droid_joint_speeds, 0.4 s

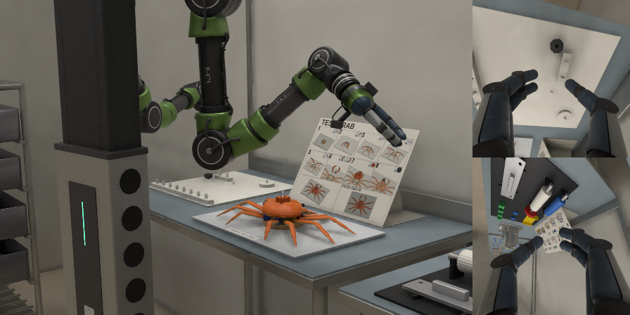R joints 62 -6 138 -40 -86 -90, 227 -642 1197, 34 -62 -70, 86 50 -3, 25, tips 0 -21 145, 12 20 147, -12 21 147. L joints 19 16 88 15 -64 156, 619 379 1006, 4 2 -100, 100 -5 4, 42, tips 0 31 145, 12 -29 146, -12 -29 147. Torso joints 787. Base. Camera -1056 -1441 1436, 69 70 -18, 71 -70 -2

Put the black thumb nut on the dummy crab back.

[0.01, 0.00, 0.00, 0.01, 0.00, 0.00, 0.80, 0.000, 0.000, 0.000, 0.000, 0.000, 0.000, 0.000, 0.000, 0.000, 0.09, 0.28, -0.74, -0.05, 0.31, 0.05, 0.67, 0.000, 0.000, 0.000, 0.000, 0.000, 0.000, 0.000, 0.000, 0.000, 0.000, 0.000, 0.000, 0.000]
